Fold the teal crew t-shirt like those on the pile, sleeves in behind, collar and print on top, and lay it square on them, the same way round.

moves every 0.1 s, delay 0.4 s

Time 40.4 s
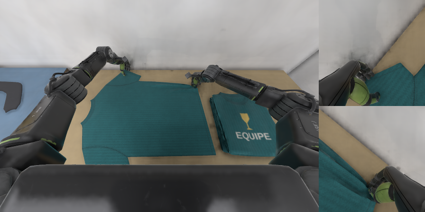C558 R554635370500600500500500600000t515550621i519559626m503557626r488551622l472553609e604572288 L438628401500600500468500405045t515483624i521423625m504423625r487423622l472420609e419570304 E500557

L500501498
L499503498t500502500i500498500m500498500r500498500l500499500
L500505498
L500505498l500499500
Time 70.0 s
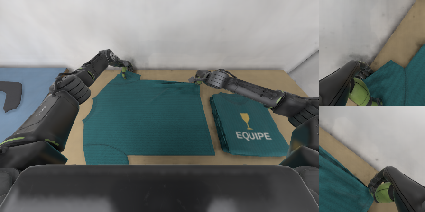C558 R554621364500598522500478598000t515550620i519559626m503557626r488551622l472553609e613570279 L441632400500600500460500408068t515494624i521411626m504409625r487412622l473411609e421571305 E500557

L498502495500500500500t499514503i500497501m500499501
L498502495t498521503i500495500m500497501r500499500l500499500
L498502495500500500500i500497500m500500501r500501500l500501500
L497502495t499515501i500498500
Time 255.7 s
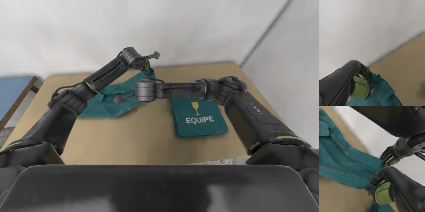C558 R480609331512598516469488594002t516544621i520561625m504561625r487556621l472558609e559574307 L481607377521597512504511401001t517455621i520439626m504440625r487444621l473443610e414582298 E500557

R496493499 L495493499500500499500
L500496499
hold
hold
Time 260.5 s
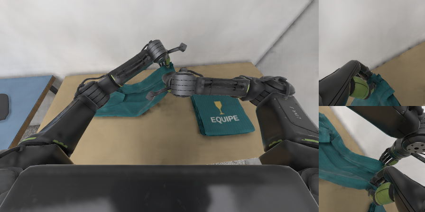C558 R509602332515597520467486593002t516544621i520561625m503560624r487555621l472558609e587568301 L510600378527595515505514401001t517455621i520439626m504440625r487444621l473443610e436578305 E500557

R495495498501500500500 L494494498501500499500
R490490498502500500500 L489489498502500498500
R486487498502500499500 L484485498502500498500
R484486498502501499500 L482483498502501497500
R481485498503501499500 L479481498503501496500
R480484498504500499500 L477482497503501496500
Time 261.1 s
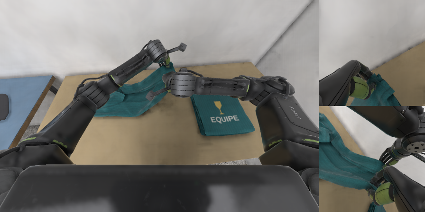C558 R508601332515597520467485593002t516544621i520561625m503560624r487555621l472558609e586568301 L509599378527595515505515401001t517455621i520439626m504440625r487444621l473443610e434578305 E500557

R479485498504500499500 L476482497503500496500
R479486497503501499500 L476483497503500497500
R480487497503501499500e478489508 L477485497503501497500t501483492
R482488498503500499500e480484506 L479487498502501497500
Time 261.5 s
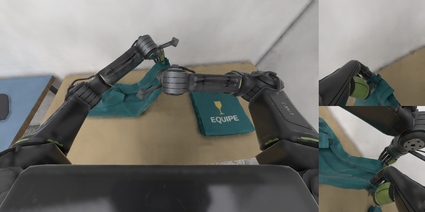C558 R502595332516596524468482593002t516544621i520561625m503560624r487555621l472558609e578565305 L502592378531593519505518402000t517455621i520439626m504440625r487444621l473443610e427578304 E500557

R485490498503500499500e485483505 L482490498502501497500
R488492498e487487503 L485491499
R494496498e495492502 L492496498m500507497
Re498497500 L499496499
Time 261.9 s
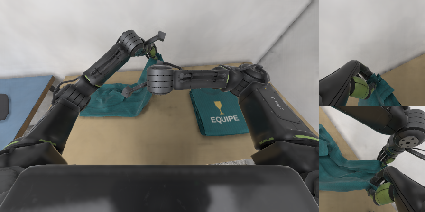C558 R493589331518594528468478592002t516544621i520561625m503560625r487555621l472558609e567561309 L492585377536590523505522403000t517455621i520438626m504440625r487444621l473443610e417578301 E500557

L502499499500500500500
Lm501507497
hold
hold
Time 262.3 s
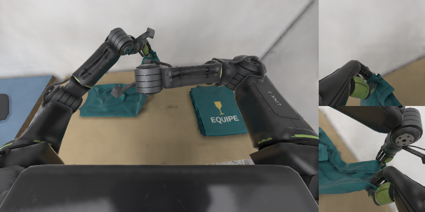C558 R488586331519593531468476592002t516544621i520562625m503560625r487555621l472558609e562555310 L486582377539589524505524403000t517455621i520438626m504440625r487444621l473443610e412578299 E500557

hold
B500502500
B500509500
B499519500
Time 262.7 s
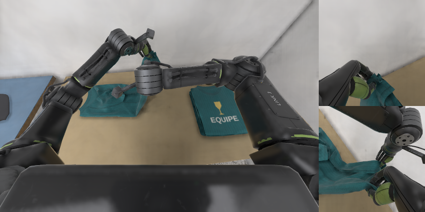C558 R488587331519593531468476592002t516544621i520562625m503560625r487555621l472558609e561557310 L486583377539589524505524403000t517455621i520438626m504440625r487444621l473443610e412578298 E500557

B499529500
B498538500
R495499499 B498546500
B498552500
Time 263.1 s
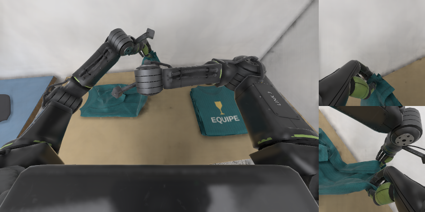C558 R487587331518593531468476592002t516544621i520562625m503560625r487555621l472558609e561557310 L485583377539589524505524403000t517455621i520438626m504440625r487444621l473443610e411578298 E500557

B498556500
B498558500
B498558500
B498556500
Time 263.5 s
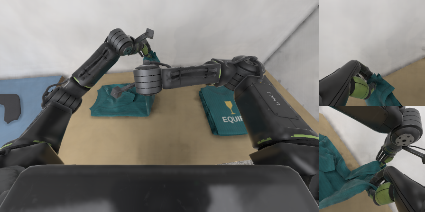C558 R487587331519593531468476592002t516544621i520562625m503560625r487555621l472558609e563557311 L485583377539589524505524403000t517455621i520438626m504440625r487444621l473443610e414578298 E500557

B498552500
B498547500
B498540500
B499530500
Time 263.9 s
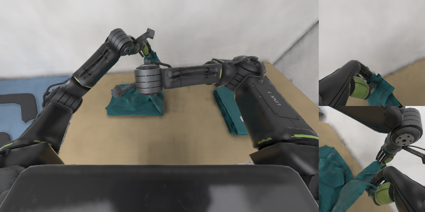C558 R488587331519593531468476592002t516544621i520562625m503560625r487555621l472558609e565557310 L486583377539589524505524403000t517455621i520438626m504440625r487444621l473443610e415578299 E500557

B499521500
B499511500
hold
hold
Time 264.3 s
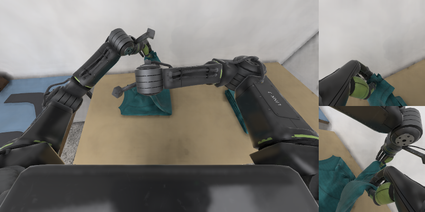C558 R489587331519593531468476592002t516544621i520562625m503560625r487555621l472558609e565557310 L486583377540589524505524403000t517455621i520438626m504440625r487444621l473443610e415578299 E500557

hold
hold
hold
hold
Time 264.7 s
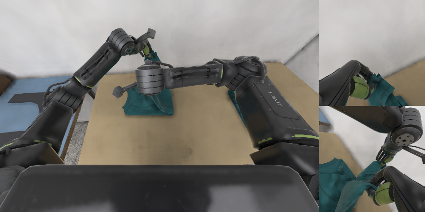C558 R489587331519593531468476592002t516544621i520562625m503560625r487555621l472558609e563557310 L487583377539589524505524403000t517455621i520438626m504440625r487444621l473443610e413578299 E500557

hold
hold
R501500499 L501500499
R501504499e502499500 L501504499
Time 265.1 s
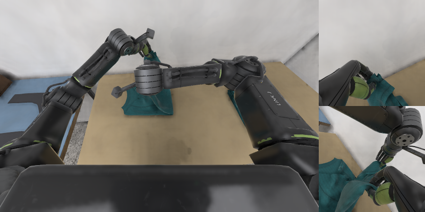C558 R488587331519593531468476592002t516544621i520562625m503560625r487555621l472558609e562557310 L486583377539589524505524403000t517455621i520438626m504440625r487444621l473443610e412578298 E500557

R500509499e502498500 L501509499499500499500
R500512499499499500500e504496500 L501514498
R500514499e503498500 L500516498499500499500
R500516499499500500500e500507499 L500517499498500499500
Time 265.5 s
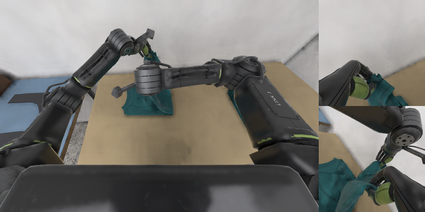C558 R488588331519593531468476592002t516544621i520562625m503560625r487555621l472558609e561557310 L486583377539589524505524403000t517455621i520438626m504440625r487444621l473443610e412578298 E500557

R500516499499500500500e501510499 L501518499498500499500
R499518499499499500500 L501518499499501499500
R498519499499499499500 L500521498498501499500
R495518499499499500500 L497519499498500498500
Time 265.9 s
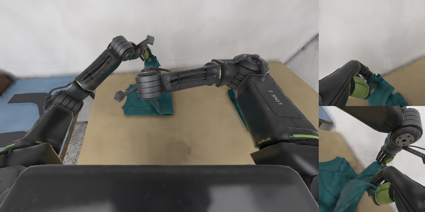C558 R487594331519594530467477592002t516544621i520562625m503560625r487555621l472558609e562555310 L486589377541589522505522403000t517455621i520438626m504440625r487444621l473443610e411581297 E500557

R491518498499499500500 L494520499
R488518498 L489520498499500499500
R485519498499500500500 L485520498498500499500
R484518499499499500500 L483519498498500499500
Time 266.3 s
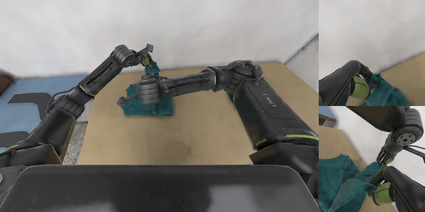C558 R486602331519594528466479592002t516544621i520562625m503560625r487555621l472558609e562560310 L486598377543588519505519402000t517455621i520438626m504440625r487444621l473443610e411585295 E500557

R484518499499499499500e484507499 L482519498498500499500
R486518499 L483519499499500499500
R487519499499500500500e487515496 L485519499499500499500
R489518499e490517495 L488519498498500499500
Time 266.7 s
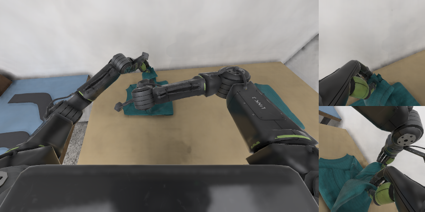C558 R480611331519594527466481592002t516544621i520562625m503560625r487555621l472558609e557565309 L480608377544588517506516401000t517455621i520438626m504440625r487444621l473443610e408589291 E500557

R491517499499500500500 L489518498498500500500
R491516498499499500500 L490517499498500500500
R492515499499500500500 L492516499498500500500
R493514499499500500500e493514495 L492515499
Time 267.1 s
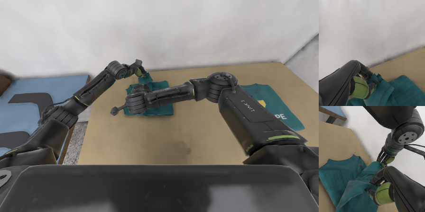C558 R474620331520595525465483592002t516544621i520562625m503560625r487555621l472558609e550570308 L473617377546588515506514401000t517455621i520438626m504440625r487445621l473443610e404591286 E500557

R494513499e495518493 L493514498499500500500
R495511498499500500500e496516493 L495512498498500500500
R496509499e496514493 L496509499
R499505499 L498505499
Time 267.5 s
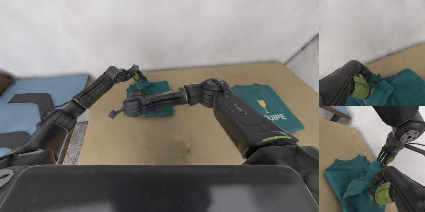C558 R470627331521595524465485592002t516544621i520561625m503560625r487555621l472558609e546575307 L469625377546588512506511401000t517455621i520438626m504440625r487445621l473443610e402593284 E500557

R501501499
hold
hold
hold
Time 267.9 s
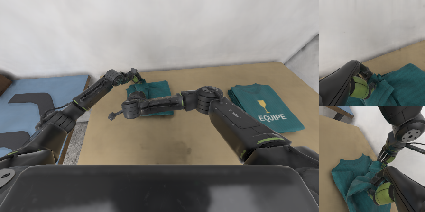C558 R468632330521595522465486592002t516544621i520561625m503560625r487555621l472558609e544582304 L466630376546588511506509401001t517455621i520439626m504440625r487445621l473443610e402594283 E500557

R500502499t502517493i500485495m501495498 L500501499500500501500t501486494i500515495m500506498
R499504499499500501500t501515493i500486495e500509496 L499503499t501487495i500514495
R498504499498499502500t501510496i501489496m501496498r500501500l500501500e501512494 L499504499500500502500t500492497i500511496m500504498r500499500l500499500
R498503499498499502500t499496501i501496499m500500499r500506500l500505500e501510495 L498503498500500502500t499505501i501504498m500500499r500495500l499494500
R498502499t498488503i501501500m500502501r500508500l500507500e499506497 L499501499500500502500t498513503i501499500m500497500r500492500l500492500
R499501500499500501500t498484502i500504500m500505501r500509500l500508500 L498501499500500503500t498516503i501496500m500495500r500492500l500491500
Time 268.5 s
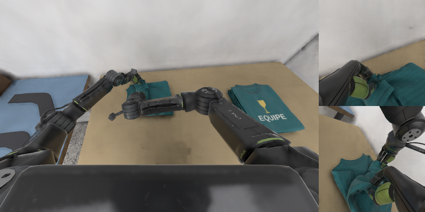C558 R467633330521595522465486592002t516544622i520562626m504561625r487555621l472558609e544583303 L465631376546588511506509401001t517455621i520439626m504440625r487445621l473443610e402594282 E500557

R499500499499500502500t499485501i500507500m500506501r500506500l501506500 L499499499500500503500t499515502i500493501m500494501r500493500l500493500
R499500499499500502500t500492500i500504500m500504500r500504500l501504500 L499499499500500503500t500508500i500495500l500495500
R498500498499500502500t500495500i500504500m500504500r500504500l500505500 L499499500500500502500t500505500i500495500m500496500r500495500l500495500
R498499498499500502500t500496500i500505500m500505500r500506500l500506500 L499499500500499502500t500503500i500496500m500496500r500495500l500496500
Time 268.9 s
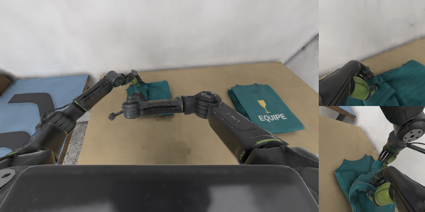C558 R466635330518596520464488592010t515536624i521561625m504562625r487562621l472564609e544587301 L464633376543590510505509401010t516463623i521439625m504438625r487438621l473437610e402594282 E500557

R499499498499500502500t500496500i500505500m500505500l500506500 L498499500500499503500t500505500i500495500m500495500r500495500l500495500
R498499498498500501500t500495500i500505500m500505500r500505500l500505500 L498498500500500503500t500505500i500495500m500495500r500495500l500495500
R494498498498500502500t500497500 L494498499500501503500
R489497498498500503500t500496500i500505500m500505500r500505500l500504500 L489498499500501504500t500505500i500496500m500495500r500495500l500496500
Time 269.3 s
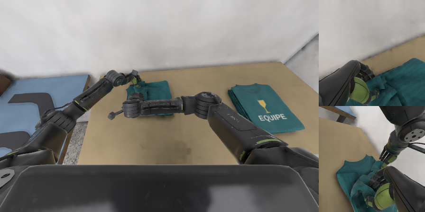C558 R465635330516597518464489593028t515525624i521568625m504568625r487568621l472570609e544588301 L463633376540591510505509401028t515475624i521432625m504432626r487432621l473429610e402594283 E500557

R486496498498501503500t500497500i500503500m500503500 L486496499500502505500i500497500
R485494498498501503500t500495500i500505500m500505500r500505500l500505500 L485494499500503506500t500505500i500496500m500495500r501496500l500495500e492489502
R487492499497501504500t500496500 L485492499500503506500t500504500i500496500r501496500
R490490499497501505500t500495500i500505500m500505500r500504500l500505500 L489490499500503506500t500505500i500495500m501496500r500495500l500495499
